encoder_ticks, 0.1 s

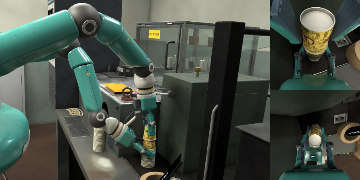R joints -10 59 72 -32 47 40, 635 -110 145, 17 -3 -99, -17 -99 0, 43. L joints -24 80 88 -156 42 150, 640 -112 58, 80 -26 -55, -31 -95 0, 51. Torso joints 470. Camera 196 -901 486, 41 89 -21, 91 -41 6
1935,2717,2868,1687,2588,2498,43,1775,2959,3046,277,2524,3752,51,470

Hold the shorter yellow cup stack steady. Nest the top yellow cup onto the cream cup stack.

1931,2707,2862,1695,2605,2490,42,1776,2959,3047,275,2524,3752,46,470
